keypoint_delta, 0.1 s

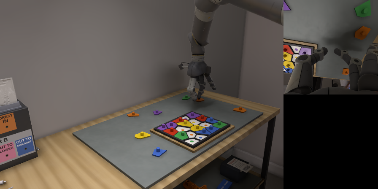R 259 402 1132, 1 100 -1, 66 0 75, 20, tips 0 -22 176, 30 120 161, 0 21 178, -30 125 157. Base. Camera 487, -1 32 95, 100 4 0

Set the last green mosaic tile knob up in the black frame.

R493501555501499506496499499t500500500i500504496m500500500r500500500 B500500500
